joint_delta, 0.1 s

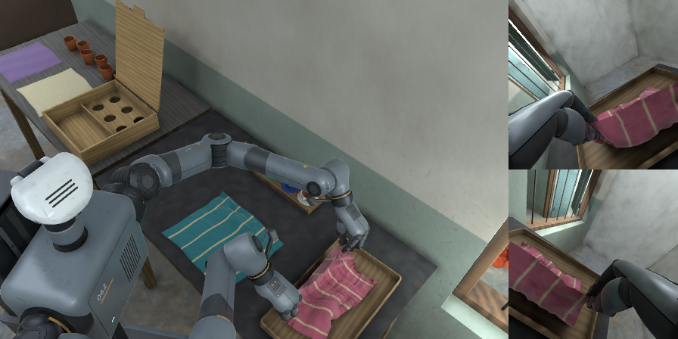R joints 102 27 -98 112 64 -88 145, 503 92 921, 10 10 -99, 85 -53 3, 0, tips 15 43 123, 24 51 125, 6 49 126, -13 47 121. L joints 37 65 -26 94 86 -63 -6, 637 295 926, -5 -15 -99, -84 54 -4, 0, tips 15 -42 124, 24 -51 125, 6 -51 127, -13 -47 121. Torso joints 601. Base. Camera 511 -397 1945, -13 67 -73, 98 20 0

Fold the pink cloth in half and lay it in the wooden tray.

R466526511474514554456500t504521491i499485493m500492496r499501500 L577452441420476439503500t504475490i499513494m500510495r500500500 B500500500
